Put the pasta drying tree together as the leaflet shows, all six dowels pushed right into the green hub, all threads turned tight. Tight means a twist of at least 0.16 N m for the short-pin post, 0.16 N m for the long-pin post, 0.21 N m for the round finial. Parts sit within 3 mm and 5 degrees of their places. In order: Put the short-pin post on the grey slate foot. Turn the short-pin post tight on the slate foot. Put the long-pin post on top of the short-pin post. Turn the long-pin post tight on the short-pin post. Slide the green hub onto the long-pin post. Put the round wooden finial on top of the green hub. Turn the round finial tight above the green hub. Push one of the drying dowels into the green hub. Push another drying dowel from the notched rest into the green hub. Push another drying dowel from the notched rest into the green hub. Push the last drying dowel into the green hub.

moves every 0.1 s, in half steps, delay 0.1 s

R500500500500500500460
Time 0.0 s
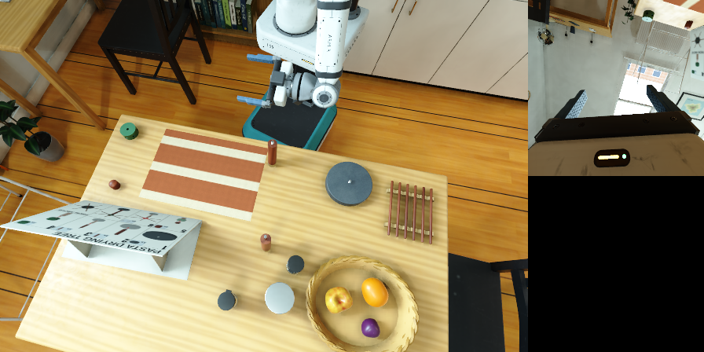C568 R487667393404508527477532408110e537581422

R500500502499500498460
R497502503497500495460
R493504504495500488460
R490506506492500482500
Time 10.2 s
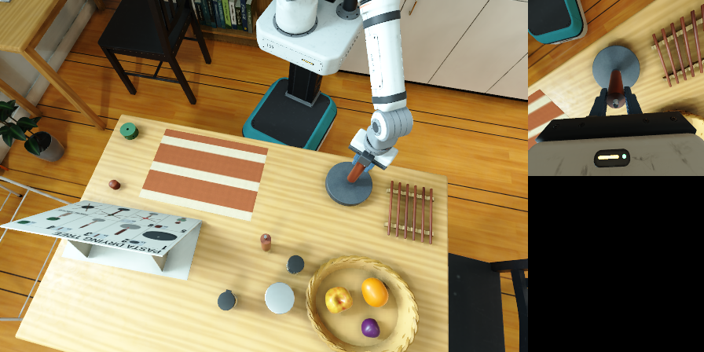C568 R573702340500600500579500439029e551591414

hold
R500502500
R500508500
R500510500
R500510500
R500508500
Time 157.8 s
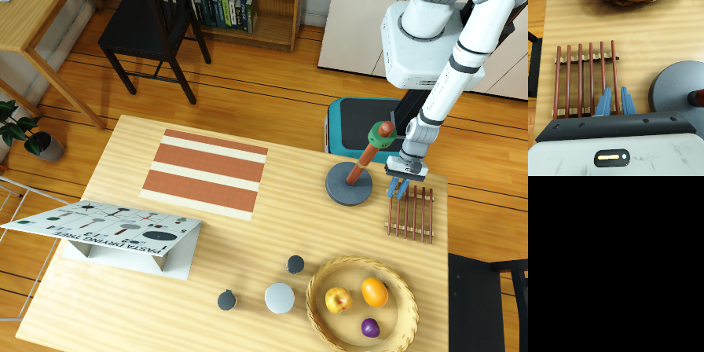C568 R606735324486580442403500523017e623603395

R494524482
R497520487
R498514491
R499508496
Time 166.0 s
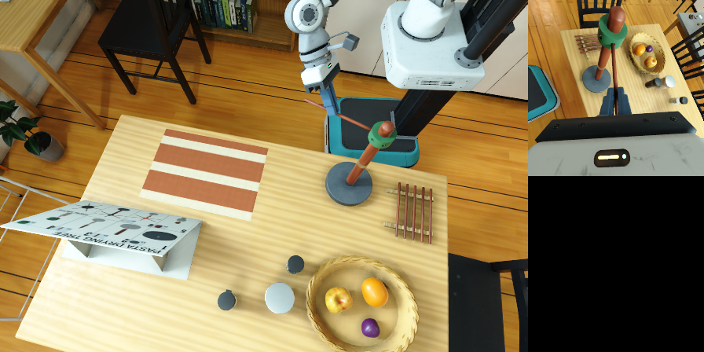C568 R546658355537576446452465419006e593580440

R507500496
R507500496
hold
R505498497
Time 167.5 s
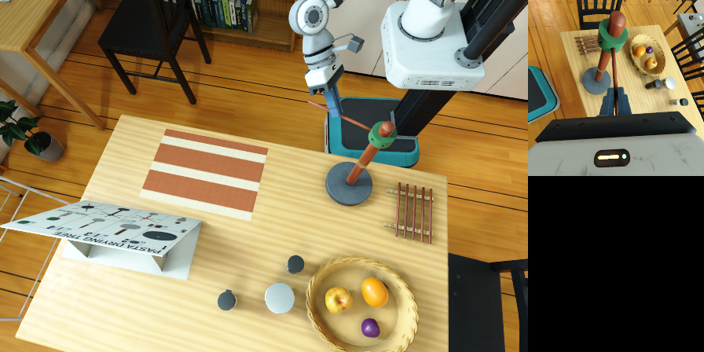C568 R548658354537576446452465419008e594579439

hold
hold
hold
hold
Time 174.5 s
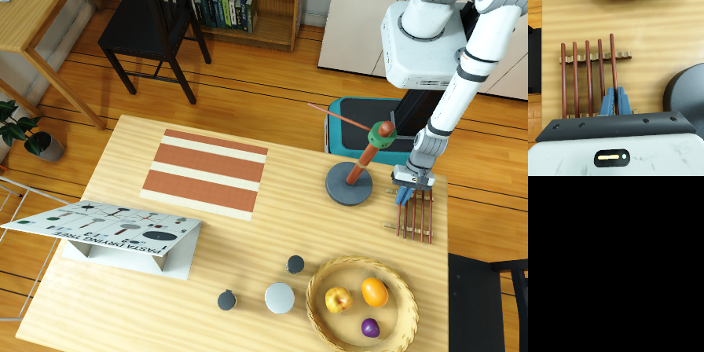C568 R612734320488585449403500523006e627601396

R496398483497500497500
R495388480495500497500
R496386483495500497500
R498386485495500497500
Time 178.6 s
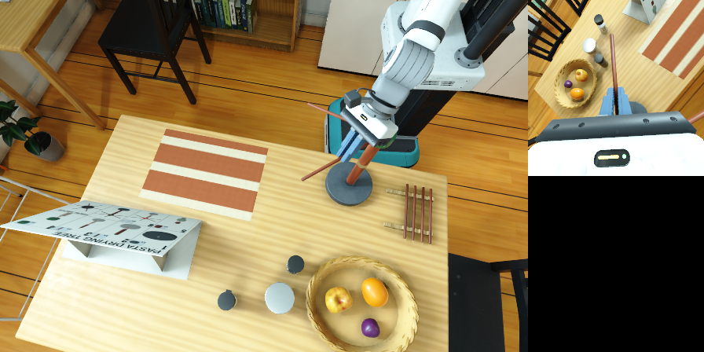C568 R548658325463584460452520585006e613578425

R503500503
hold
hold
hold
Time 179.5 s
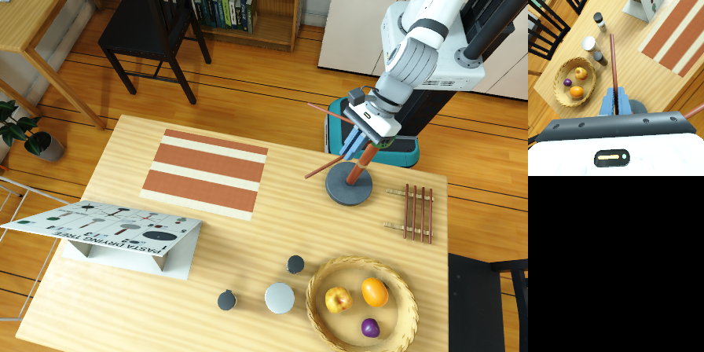C568 R549658326463584460452520585006e614577426

R509500504
R509500506
R509500506
R511500507
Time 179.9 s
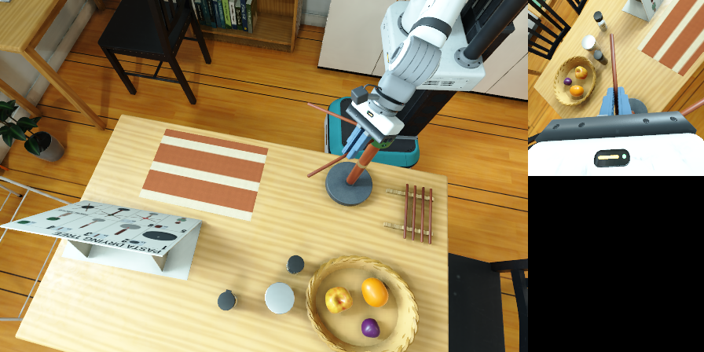C568 R551658327463584460452520585006e615576427

R511500505
R509498504
R507498504
R505500503
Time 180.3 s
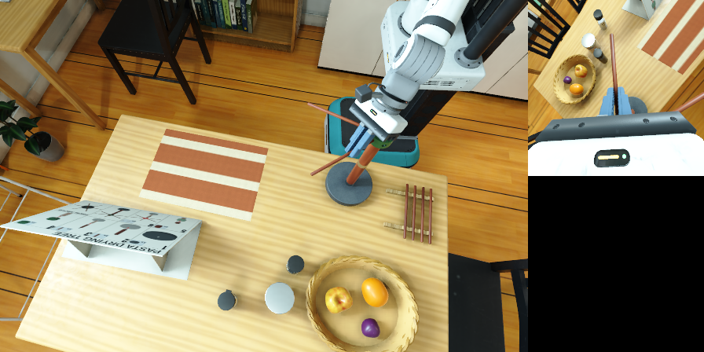C568 R553658328463584460452520585006e616575428

R505500503
R503500503
R503498503
R505500503
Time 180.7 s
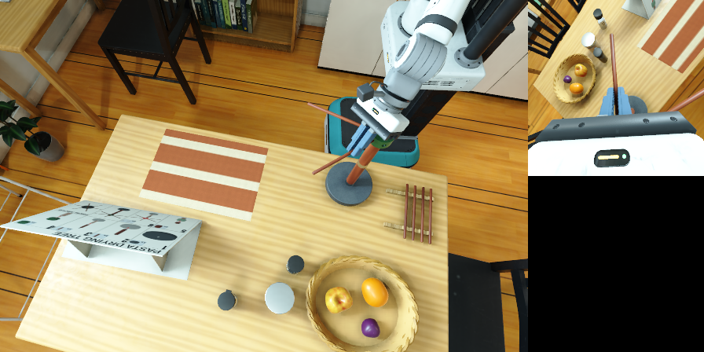C568 R554658329463584460452520585006e616575428

hold
R500500500
hold
hold
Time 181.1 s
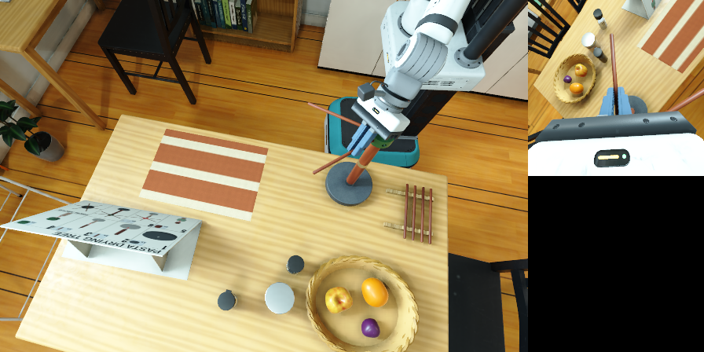C568 R554658329463584460452520585006e616575428

hold
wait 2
R502498500500500500515
R502500500
hold
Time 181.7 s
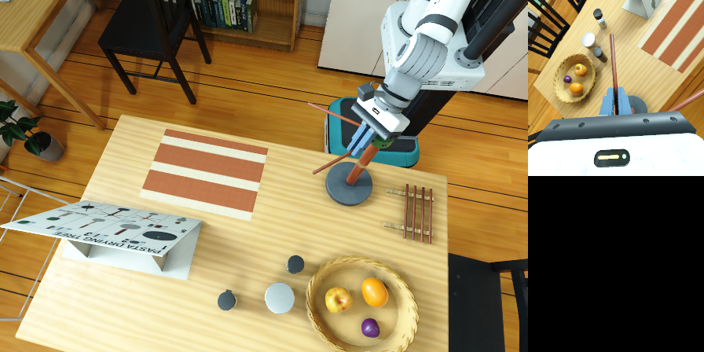C568 R554658329463584460452520585011e617575428

hold
hold
hold
R500488500
R500476500
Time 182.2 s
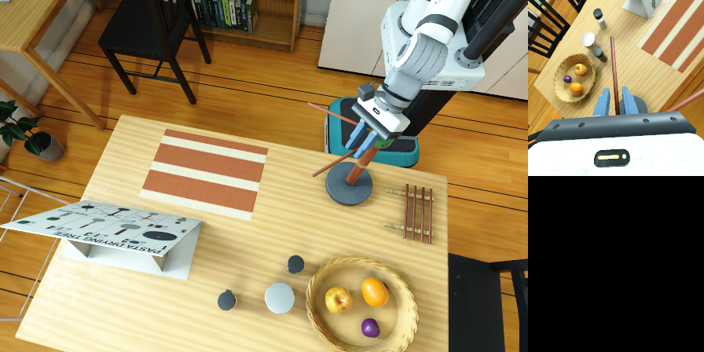C568 R554658329463584460452520585021e617575428

R502452499
R511438497500496502512
R543440486498484501500
R578458476497472503500
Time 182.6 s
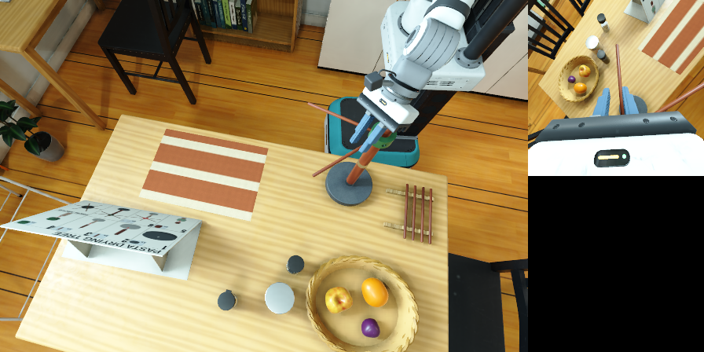C568 R557647327464583458448520583023e619572431

R604476471499462504500
R611484470499460506500
R612492475497460505500
R611500476495460505500
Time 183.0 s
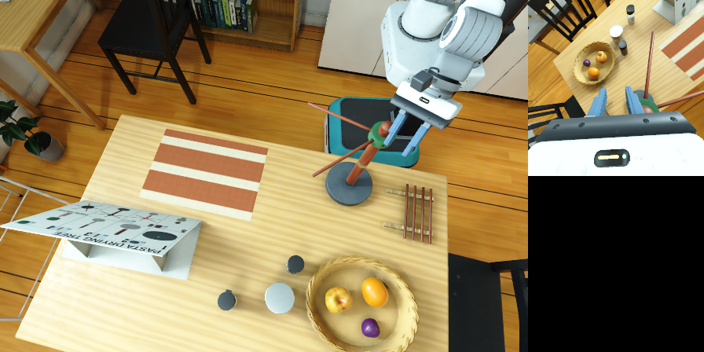C568 R578644322474582448428519567033e626569435

R609520476494460507500
R603542476496462507500
R590568477498468508500
R575586482499472506500
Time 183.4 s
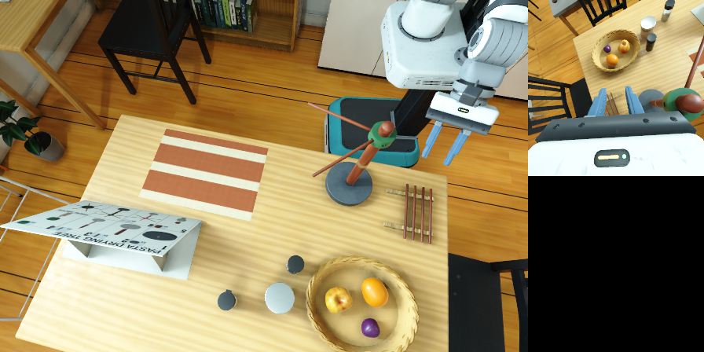C568 R599651317484579441412516546033e631568434

R561600487499478504500
R549606492499482504500
R542610498500486506500
R536612505500490506500
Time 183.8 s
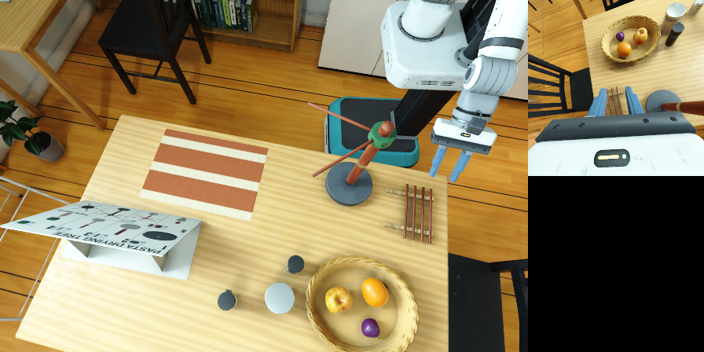C568 R609672315489578439407513534033e632573426

R531612510501492504500
R525614515503492505500
R524614520503492505500
R522612526502494507500
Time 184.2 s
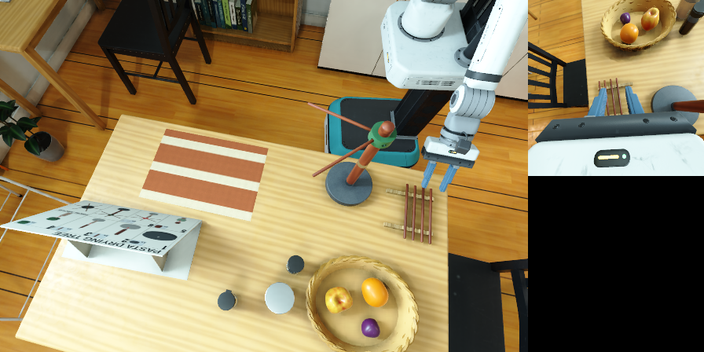C568 R615695317489579439404508528033e632580415

R523608533502494507500
R521606538502494507500
R519600540502494507500
R515590537502496507500
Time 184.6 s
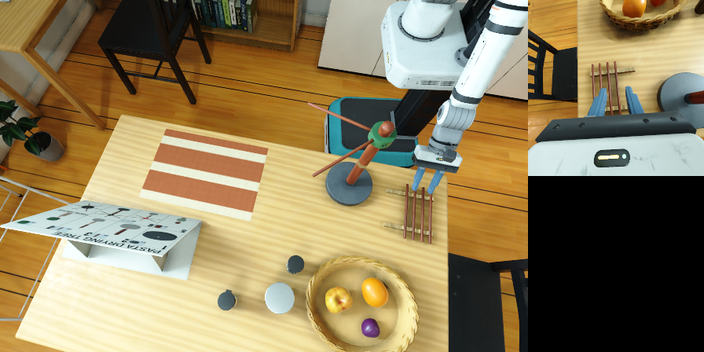C568 R619716324488579440403503525033e632589405

R510574519503496505500
R504558501
R498538491501498502500
R498522491
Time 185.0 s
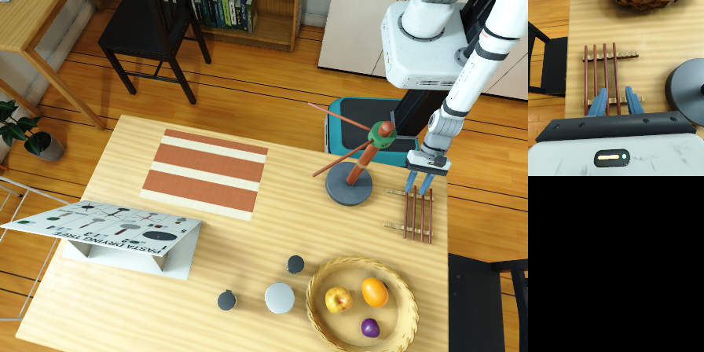C568 R620729326487580441403501523033e632597398

R500510494
hold
hold
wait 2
R497506495500500500483
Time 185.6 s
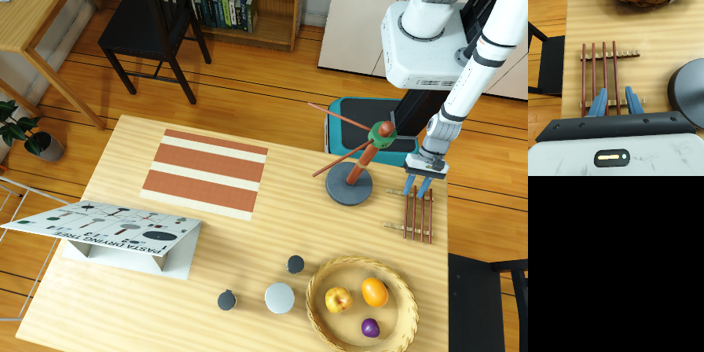C568 R620730325486580441403500523033e632598397

R496514491
R494526482500502500500
R493534478
R494534476
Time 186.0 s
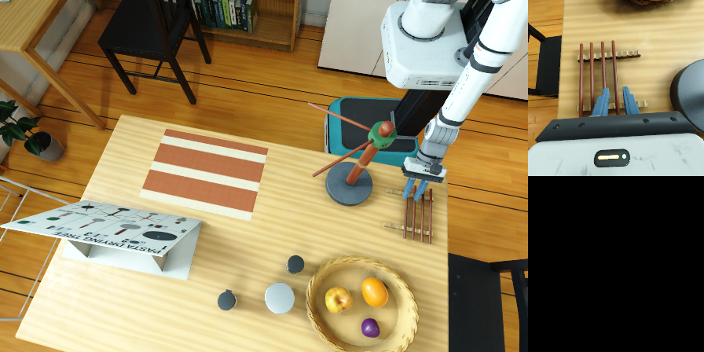C568 R619734322486580441403500523016e632603394

R495532478
R496524483
R497516489
R497508495
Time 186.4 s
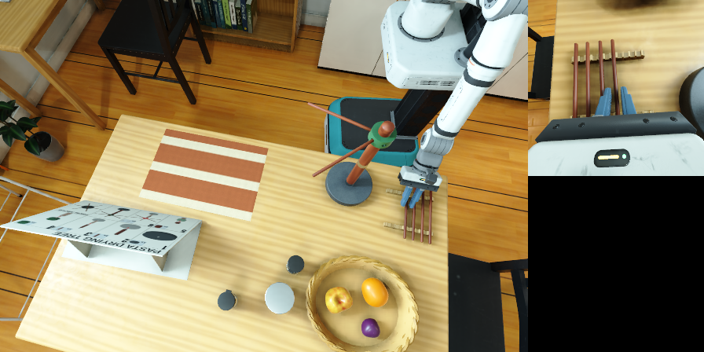C568 R618740319486580441403500523016e631608391

hold
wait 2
R502498500500500500483
hold
R500500500
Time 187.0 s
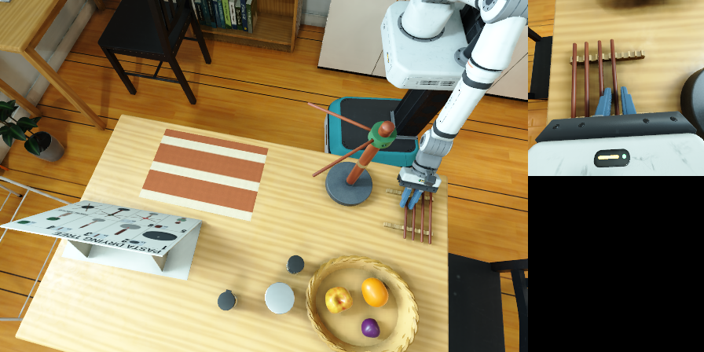C568 R618740318486580441403500523016e631608391

hold
hold
R500500500
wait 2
R500490500
R500478500
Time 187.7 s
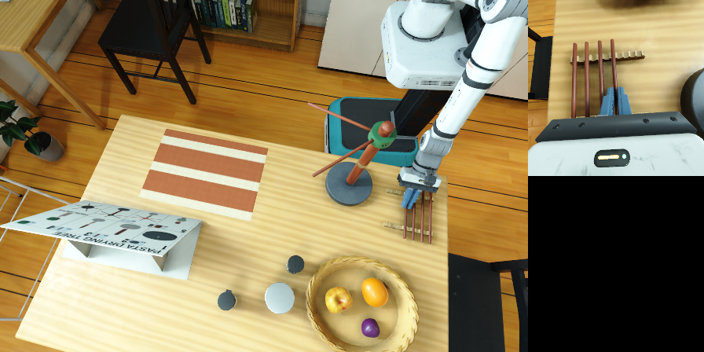C568 R618740318486580441403500523006e631608391

R498456500
R495436503502498500500
R485416511503496505500
R477404519502494507500
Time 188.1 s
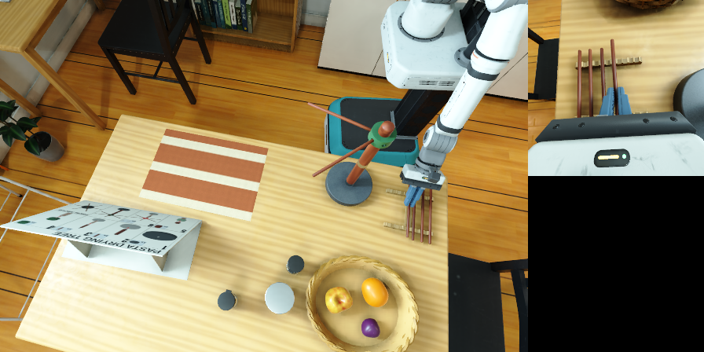C568 R617730319486580442403500523006e631599397

R471396526504492507500
R472394530505492505500
R472396536505490505500
R473398541504490507500
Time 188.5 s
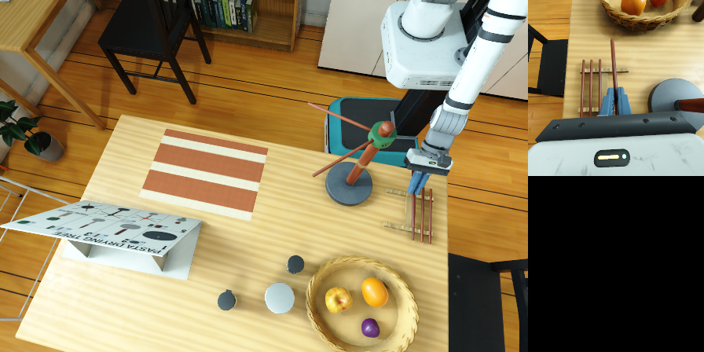C568 R612710324485581443402495517006e630584411

R469402548503492505500
R466406551503494505500
R463410559503494505500
R462414562503494505500
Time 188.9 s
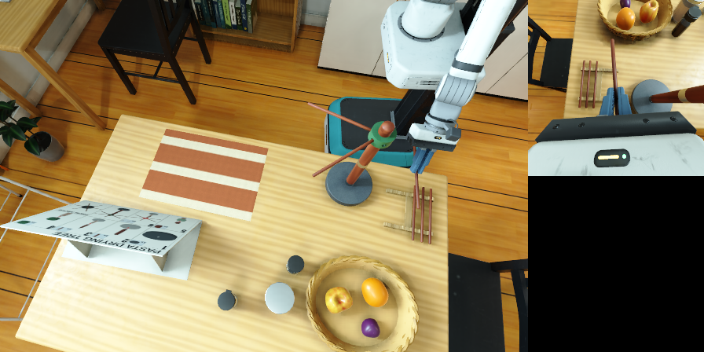C568 R606690334486581444401490511006e630571429

R463416567501494502500
R463418571500494502500
R465422574500494502500
R468426579499494504500
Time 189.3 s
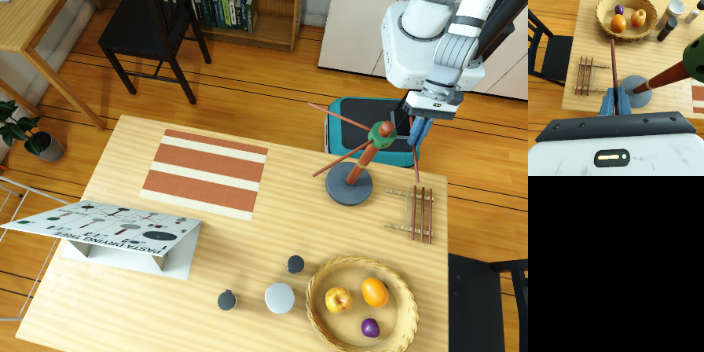C568 R599673347486581443401488507006e632563448

R472428579499496504500
R475430582499496504500
R480438580497496503500
R486446573497496503500
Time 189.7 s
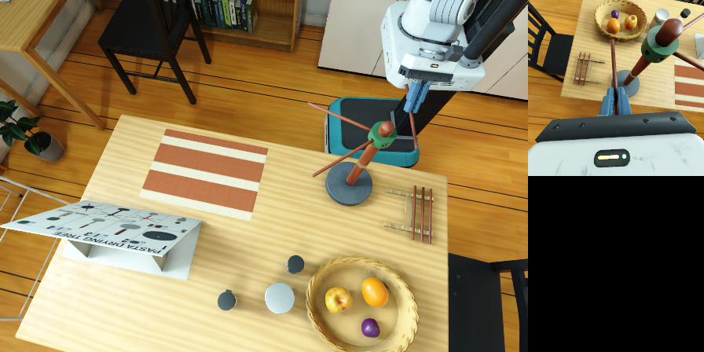C568 R594658363486580442401486504006e638559468

R491458560498496501500
R495468546500496502500
R495480530500498502500
R497488520500498502500
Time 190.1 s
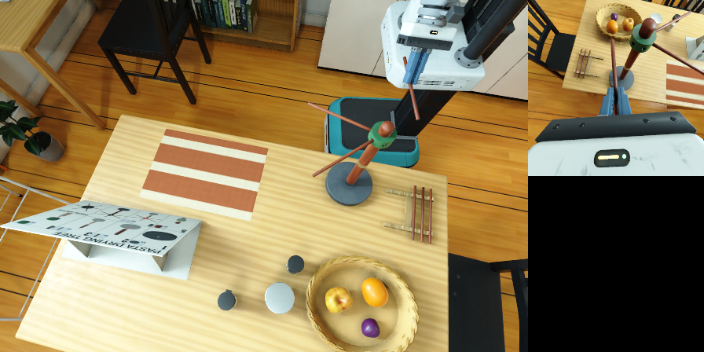C568 R592650375487579440401484501006e644558478

R499494510
hold
hold
hold
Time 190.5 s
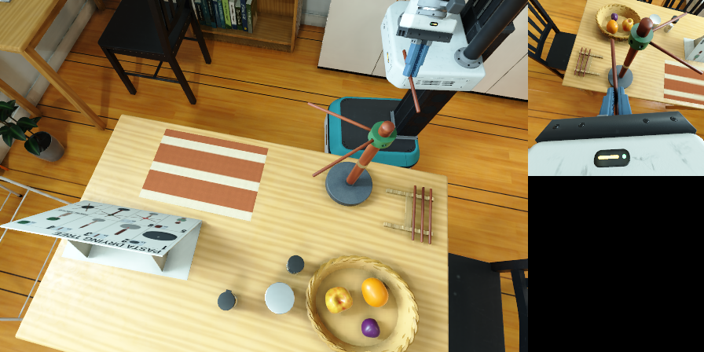C568 R592649377487579440401484501006e645558480

hold
R489502501
R477504502
R455510505
R440514508500502500500
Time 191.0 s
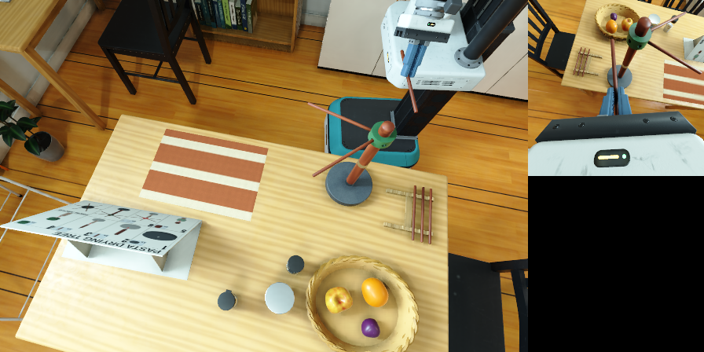C568 R589650377487579440401484501006e644558477

R432522508
R435528502
R448532495
R462530488
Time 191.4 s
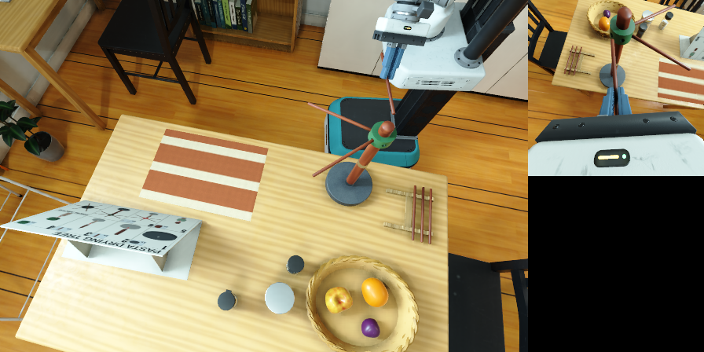C568 R576655378487579440401484501006e637559470

R479518484
R494508484
R501500488
hold
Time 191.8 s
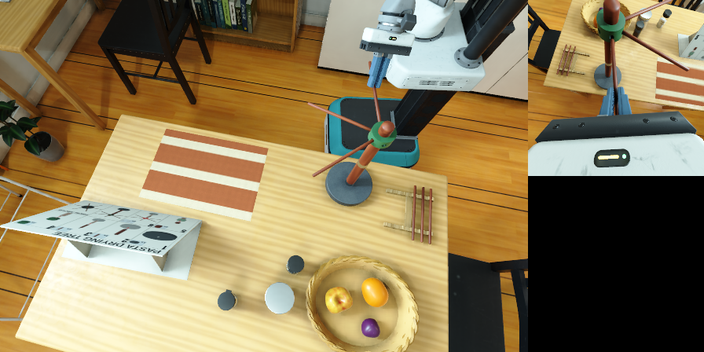C568 R573658375486579440401484501006e633559466

hold
hold
R500500500
R499500496
R500500494
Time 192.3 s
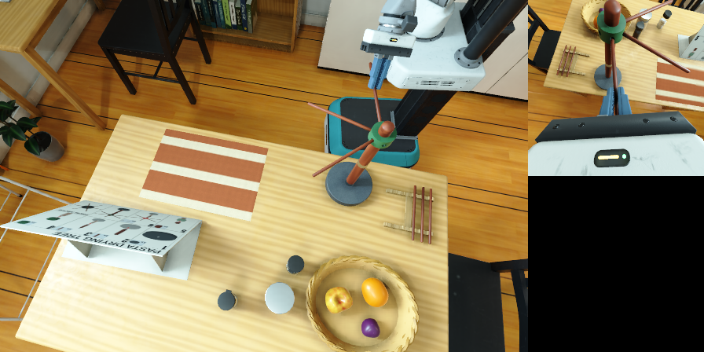C568 R573658374486579440401484501006e633559466

R500500492
R500500492
R501498490
R501498490
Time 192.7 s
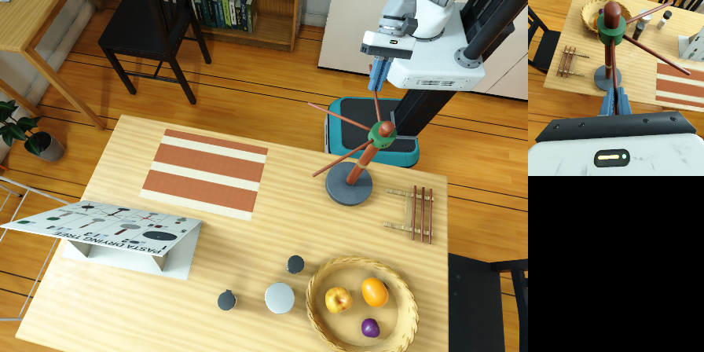C568 R573658373486579440401484501006e632560465

R501500490
R501500490498500500500
R499500489
R499498489
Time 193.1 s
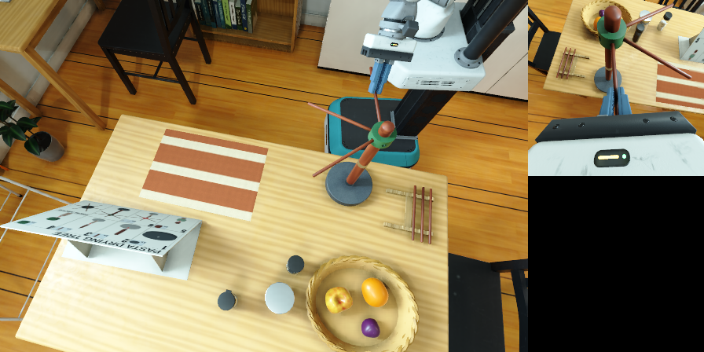C568 R572658371486579440401484502006e632560464

R500498492
R501498494
R501500494
R500500494
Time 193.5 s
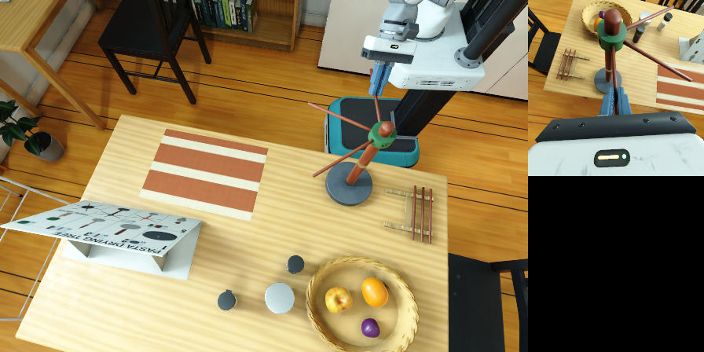C568 R573658369486579440401484502006e631560463

R500500494
R500500500
hold
hold
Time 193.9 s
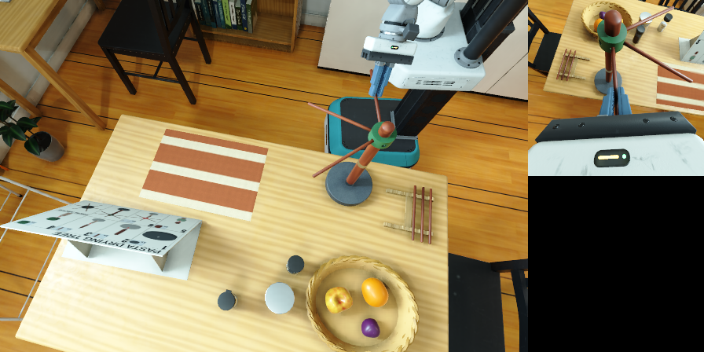C568 R573658369486579440401484501006e631560463

hold
hold
hold
R500498500
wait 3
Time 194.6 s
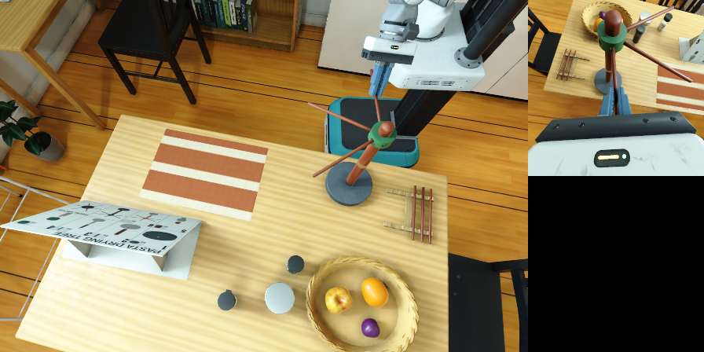C568 R573658369486579440401484501006e631560463

R500500500500500500515
hold
hold
hold
hold
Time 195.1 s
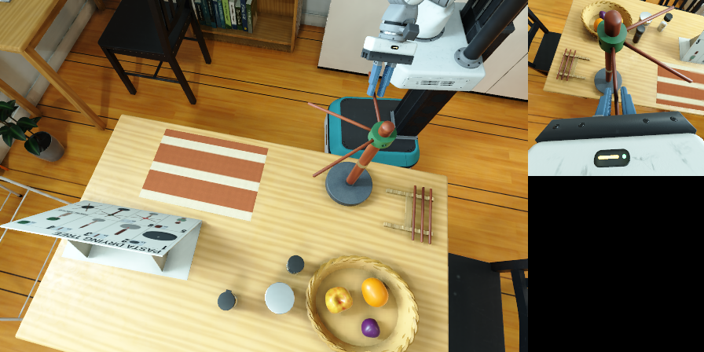C568 R572658369486579440401484501021e631560463

hold
hold
hold
R500488500
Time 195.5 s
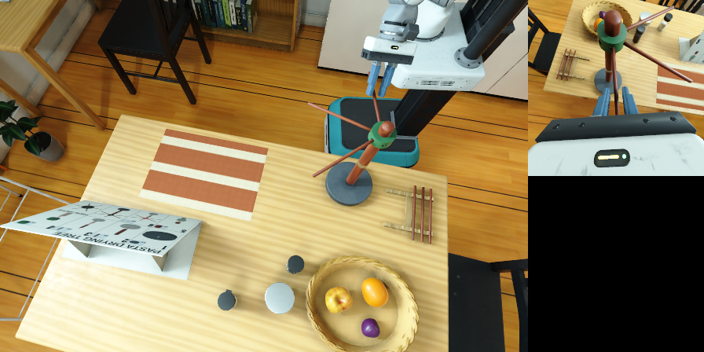C568 R573658369486579440401484501021e631560463

R500474498
R503452497
R507444487500500500512
R526472461501502496500
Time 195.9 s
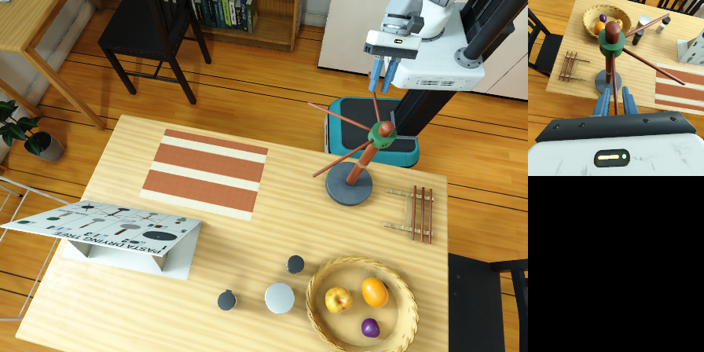C568 R573650368486579440401484501021e634559466

R546516431501502494500
R560550416502502492500
R565556415501502494500
R570558425500504494500
